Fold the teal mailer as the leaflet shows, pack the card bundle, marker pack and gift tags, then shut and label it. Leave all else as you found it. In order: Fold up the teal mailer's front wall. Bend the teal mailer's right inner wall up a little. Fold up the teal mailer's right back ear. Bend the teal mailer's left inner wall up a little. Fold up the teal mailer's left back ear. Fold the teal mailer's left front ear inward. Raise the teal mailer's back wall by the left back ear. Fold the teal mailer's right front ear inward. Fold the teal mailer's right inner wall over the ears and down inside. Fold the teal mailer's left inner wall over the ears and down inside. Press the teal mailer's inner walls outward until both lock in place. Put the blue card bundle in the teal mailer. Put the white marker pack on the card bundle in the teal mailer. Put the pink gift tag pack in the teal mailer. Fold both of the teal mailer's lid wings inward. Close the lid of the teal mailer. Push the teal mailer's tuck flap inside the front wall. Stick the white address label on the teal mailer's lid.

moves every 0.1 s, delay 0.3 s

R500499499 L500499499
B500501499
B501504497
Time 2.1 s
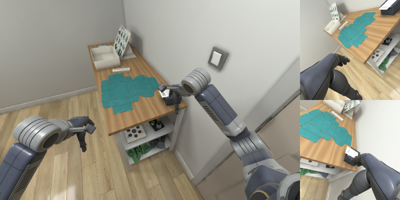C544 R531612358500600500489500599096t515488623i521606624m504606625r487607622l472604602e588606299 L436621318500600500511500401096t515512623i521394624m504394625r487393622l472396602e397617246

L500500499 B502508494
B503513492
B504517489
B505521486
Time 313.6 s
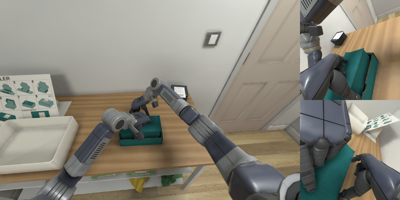C544 R485650369500600497400500492069t516490623i518606623m506543574r490540566l478540559e552601312 L493644340500600501434501425071t515510622i512392622m506456574r490460566l479461560e425626270

Lt501502501i504502501
Lt503504501
Lt503504500i502500500
L500502496
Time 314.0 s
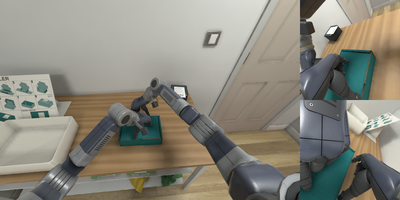C544 R485650369500600497400500492071t515488623i516606623m506543574r490540566l478540559e553600312 L493645339496600495434494425067t512508623i516396624m506456574r490460566l479461560e425623274

Li501499500
hold
Li501498499
hold
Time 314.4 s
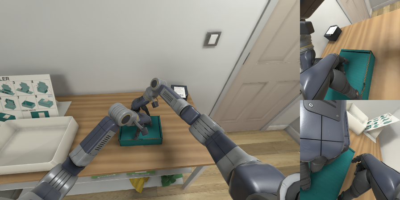C544 R485650369500600497400500492072t515488623i515606623m506543574r490540566l478540559e553601312 L493645339496600495434493425071t515512623i516396624m506456574r490460566l479461560e426623275

hold
Li500499499
hold
hold
Li501498499
Li501497499
hold
hold
Li501497498
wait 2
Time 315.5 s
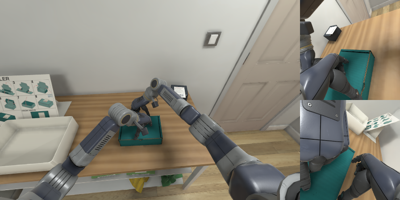C544 R485650369500600497400500492072t515488623i515606623m506543574r490540566l478540559e553601312 L493645339495600495434493426073t515512623i515393623m506456574r490460566l479461560e426623275

hold
Li501496498
hold
Li501495497
hold
Li501494497
Li501494497
Li501494497
Li501494497
Li501494497
Li501494497
Li501494497
Li501494497
Li501494497
hold
hold
hold
hold
Li501494496
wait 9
Li500495497
Li500496497
hold
hold
hold
hold
Li501496498
hold
hold
hold
hold
hold
hold
hold
hold
R511482506501499499500 L500489498
R521466511503498497500 L499479499499501501500t500492502i500502501
R523467509506494494500 L498481503500504501500t500484502i500513502
R522477503508490491500t500509502i500490502 L496489506500508500500t500486501
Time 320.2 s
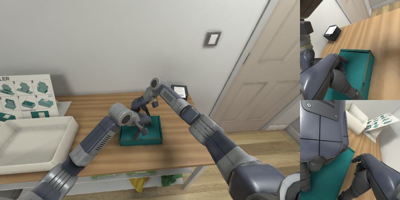C544 R485649369501600497400500492072t515488623i515606623m506543574r490540566l478540559e554599313 L493645339495600494434493426073t515512623i515392623m506456574r490460566l479461560e426623276

R523483500510489489500t500517502i500482502 L495493508500510499500i500512501
R524487498510489489500t500516501i500483501 L495493509501510499500i499513500
R526489496510489489500t500511500i500488500 L495493509501510499500i499514500
R527491495510489489500t500510500i500488500 L495493509500510499500t500499498i500512500
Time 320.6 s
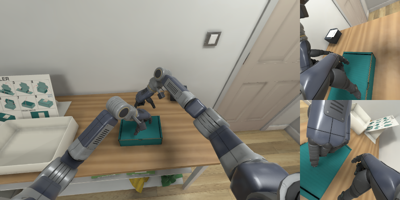C544 R497636373512599510403514480059t515496625i515596625m506543574r490540566l478540559e559594315 L492638342495600495426493433051t515497626i516406625m506456574r490460566l479461560e424619280

R527493495510488490500t500513500i500487500e520497498 L496494509500510499500t500491499i500512500
R527493495510489490500t500512500i500488500e521496498 L496494509501510499500t500488500i500512500
R528493495510489489500t500510500i500488500 L495493509501510499500t500488500i500510500
R528493494510489489500t500509500i500495500 L495493508501510499500t500489500i500505500
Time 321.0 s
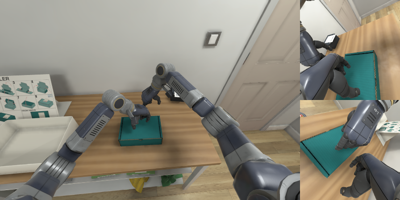C544 R508632373523593527410531469038t515509625i515581625m506543574r490540566l478540559e567593314 L490635346496600496418494444042t515495624i515420625m506456574r490460566l479461560e423615284

R528494494510489489500t500508500i500495500 L495493508501510499500t500490500i500503500
R528494495510489489500t501507498i501491498r500500499l501500500 L496494509500511499500t500499500i500504500
R528494496510489490500t500502500i500498500r499500500 L496493509500510499500t501490498i502515497m500500498r500500498l500500498
R528495496510489490500t500509498i501492498m500500499r500500499 L496493509501510499500t500499500i500501500m500501500r499500500l501500500
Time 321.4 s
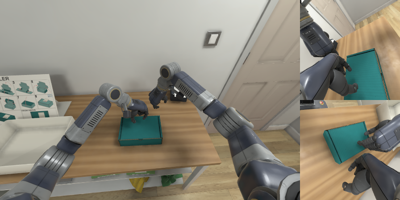C544 R520628372531583546423551461019t515522625i515569625m506543574r490540566l478540559e577593312 L488632350496600498410496457022t515481624i515431625m506456574r490460566l479461560e422611287

R528498499510489489500t501518495i502485495m500500497r500500497l500500498 L495494509501510499500t501487497i501509497m500500499r500500499l500500499
R528501503510489489500t499499501i499503501m500500501r500500501l500499501 L495494509500510499500t500501501i499492501m500500501r500500501l500500501
R525505508510489489500t499492502r500500501e518498490 L495493508500510499500
R523509512510489489500 L495493508501510499500t499505502
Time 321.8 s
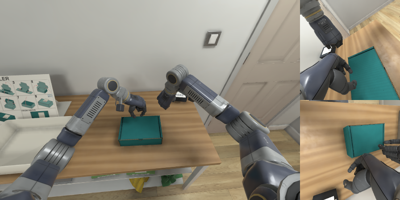C544 R533626371534569564440568459007t516530624i516562624m506543573r490540565l479540559e587593307 L486630354498600499404498473012t516474624i516438624m506457573r490460565l479461559e423606292

R519513515510489489500 L495493509501510499500
R515516517510489490500 L496494508501510499500
R512517519510489490500 L497496504
R510517519510489490500
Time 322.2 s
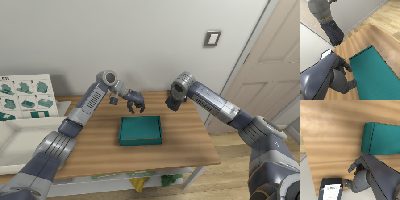C544 R545629378531550581462585463014t515526625i515567626m506543575r490540566l479539560e594593302 L484626359499600500401499490015t515475625i515433625m506456574r490460566l478461560e425601296

R509518519510489489500 L499500499500500500500
R509518520510489489500
R509518520510489490500
R509517518510489491500
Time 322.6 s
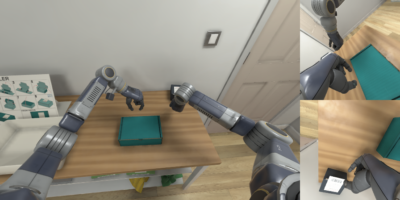C544 R550637387523532592482594472014t515526625i515567626m506543575r490540566l479539560e596596299 L483626361500600500400500495016t515475625i515432625m506456574r490460566l478461560e425599297

R505510510506493494500
R501503502 L500499498
hold
hold
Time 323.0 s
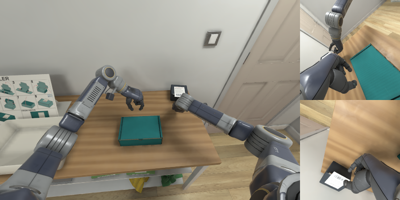C544 R553643395513518598497598483014t515526625i515567626m506543575r490540566l479539560e597598297 L483626361500600500400500495016t515475625i515432625m506456574r490460566l478461560e425599297

hold
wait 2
R499498499
hold
hold
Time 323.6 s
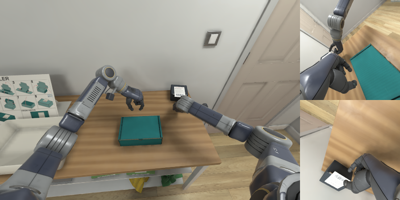C544 R553643396512517598498599483014t515526625i515567626m506543575r490540566l479539560e597598297 L483626361500600500400500495016t515475625i515432625m506456574r490460566l478461560e425599297

hold
R500505510t500502500i500498500
R500510521
R500508521
R501503516500499500500
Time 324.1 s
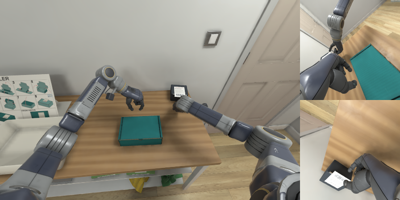C544 R552643396512517598498599483014t515526625i515567626m506543575r490540566l479539560e595598299 L483626361500600500400500495016t515475625i515432625m506456574r490460566l478461560e425599297

R502499513
R502498511
R500498506
hold
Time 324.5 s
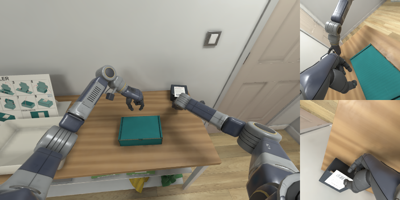C544 R553646405512517598498599483011t515528625i515565626m506543575r490540566l479539560e591597302 L483626361500600500400500495016t515475625i515432625m506456574r490460566l478461560e426599297

hold
Rt500505500i500495500
Ri500494500
Rt500505500i500494500
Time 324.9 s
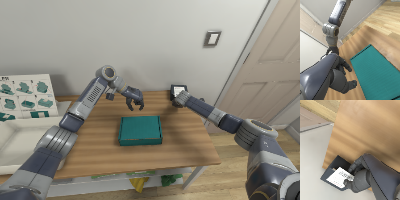C544 R553646408512517598498599483011t515528625i515565626m506543575r490540566l479539560e590596303 L483626361500600500400500495016t515475625i515432625m506456574r490460566l478461560e426599297

Rt500505500i501493500
Rt500505500i501493500
Rt500505500i501493500
Rt500505500i501495499
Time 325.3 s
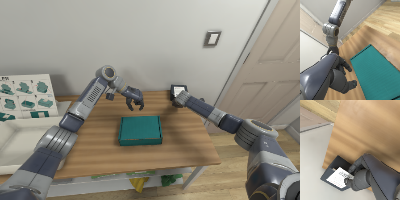C544 R553646408512517598498599483002t515534625i516558626m506543575r490540566l479539560e590596303 L483626361500600500400500495016t515475625i515432625m506456574r490460566l478461560e425599297

Rt500505500
Rt500503500i500498500
Rt501509496i501492497m500500499r500500499l500501499
Rt502517493i503483493m500500497r500500497l501500497
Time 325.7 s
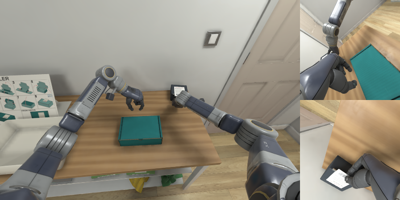C544 R553646408511517598498599483000t515538625i517551625m506543575r490540566l479539560e590596303 L483626361500600500400500495016t515475625i515432625m506456574r490460566l478461560e425599297

Rt502521491i504476489
R500499498m500500497r500500497l501500497
Ri504479490m500500497r500500497l501500497
Rt502521491m500500497
